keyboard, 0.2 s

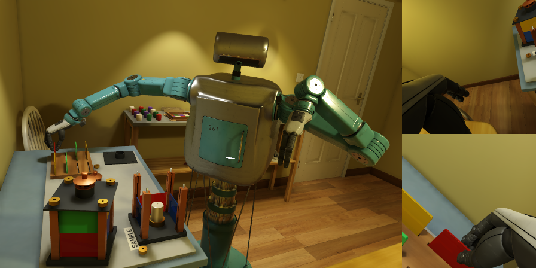R -623 526 1252, -7 100 -3, -90 -8 -43, 0, tips 15 39 125, 24 53 126, 7 54 125. L 288 284 800, 0 100 0, 42 0 91, 96, tips 15 12 123, 21 -106 124, 4 -106 125. Base. Camera 1384, 3 29 96, 99 -11 0

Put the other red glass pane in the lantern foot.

R> r2 thumb 1 7 -3 index -1 -4 -2 middle -1 -4 -2
